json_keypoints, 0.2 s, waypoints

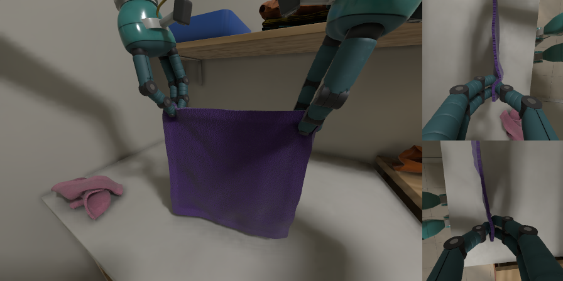R 409 3 1023, 10 17 -98, 99 -5 9, 0, tips 0 -9 146, 12 5 147, -12 5 148. L 401 219 1024, 8 -25 -97, -100 3 -9, 0, tips 0 9 146, 12 -3 147, -12 -3 148. Base. Head 26 24. Camera 191 40 1073, 82 40 -41, 43 -90 0
{"right": {"points": [397.2, -17.0, 1140.7, 399.0, 3.8, 1022.1, 418.9, 2.9, 1023.9], "thumb": [0.0, -8.6, 146.5], "index": [11.5, 5.3, 147.3], "middle": [-11.5, 5.2, 147.9]}, "left": {"points": [391.4, 248.3, 1140.4, 391.0, 219.2, 1023.6, 410.9, 218.6, 1025.4], "thumb": [0.0, 8.9, 146.3], "index": [11.5, -3.0, 147.3], "middle": [-11.5, -3.3, 147.9]}, "base": [0.0, 0.0, 0.000], "head": [0.450, 0.421]}

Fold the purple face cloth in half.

{"right": {"points": [415.0, -17.2, 1131.9, 415.9, 3.1, 1013.2, 435.9, 2.2, 1014.9], "thumb": [0.0, 4.7, 141.1], "index": [11.5, -4.9, 142.8], "middle": [-11.5, -5.7, 143.2]}, "left": {"points": [409.6, 247.2, 1132.6, 407.8, 218.6, 1015.7, 427.8, 218.0, 1017.3], "thumb": [0.0, -3.6, 140.6], "index": [11.5, 6.4, 142.9], "middle": [-11.5, 7.0, 143.4]}}
